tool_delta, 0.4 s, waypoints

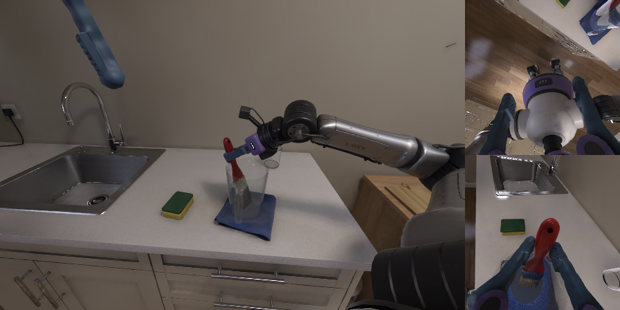R 4 230 479, -66 59 46, 57 0 82, 27. L -148 6 132, 0 100 0, 76 0 64, 100. Camera 422, 0 44 90, 100 0 0

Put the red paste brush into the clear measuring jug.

R500500496500500500528 L500500500
